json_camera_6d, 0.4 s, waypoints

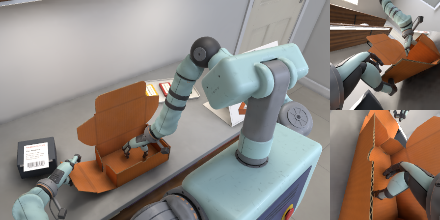R -110 173 1118, -11 69 72, -99 -6 -10, 50, tips 13 9 105, 18 71 105, 3 70 105. L -290 195 964, 20 10 97, -33 94 -3, 30, tips 17 -10 91, 13 -70 92, 5 -36 62. Base. Camera 1669, 10 -77 -63
{"right": {"position": [-0.110, 0.173, 1.118], "rotation": [0.024, 0.723, -0.691, -0.994, -0.058, -0.095], "gripper": 0.050, "thumb": [0.013, 0.009, 0.105], "index": [0.018, 0.071, 0.105], "middle": [0.003, 0.070, 0.105]}, "left": {"position": [-0.290, 0.195, 0.964], "rotation": [0.921, 0.318, -0.225, -0.332, 0.943, -0.026], "gripper": 0.030, "thumb": [0.017, -0.010, 0.091], "index": [0.013, -0.070, 0.092], "middle": [0.005, -0.036, 0.062]}, "base": [0.000, 0.000, 0.000]}

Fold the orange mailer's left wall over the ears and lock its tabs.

{"right": {"position": [-0.110, 0.181, 1.124], "rotation": [0.032, 0.723, -0.690, -0.995, -0.045, -0.093], "gripper": 0.050, "thumb": [0.013, 0.010, 0.104], "index": [0.019, 0.071, 0.106], "middle": [0.003, 0.070, 0.105]}, "left": {"position": [-0.271, 0.177, 0.968], "rotation": [0.922, 0.312, -0.229, -0.310, 0.950, 0.046], "gripper": 0.031, "thumb": [0.013, -0.009, 0.091], "index": [0.013, -0.070, 0.092], "middle": [0.005, -0.036, 0.062]}, "base": [0.000, 0.000, 0.000]}
